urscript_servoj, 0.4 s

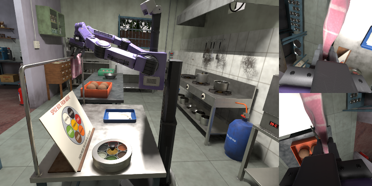R joints 117 18 75 50 -42 -100 -41, 687 -145 486, 33 7 -94, 92 21 34, 18. L joints 103 5 109 51 -62 -130 12, 645 47 486, 31 7 -95, -92 -21 -32, 18. Torso joints 842. Base. Camera 31 1152 573, 9 -96 -28, -99 -11 6
servoj([2.0504, 0.3055, 1.3031, 0.8727, -0.7248, -1.7487, -0.7078]) # right
rq_move(205) # right
servoj([1.7989, 0.0788, 1.8937, 0.8884, -1.0787, -2.2692, 0.2151]) # left
rq_move(205) # left
set_torso([0.842])
set_base([0.000, 0.000, 0.0000])

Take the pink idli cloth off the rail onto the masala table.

servoj([2.0598, 0.3077, 1.3032, 0.8770, -0.7173, -1.7574, -0.7019]) # right
rq_move(208) # right
servoj([1.8089, 0.0790, 1.8914, 0.8915, -1.0628, -2.2804, 0.2272]) # left
rq_move(208) # left
set_base([0.000, 0.000, -0.0001])
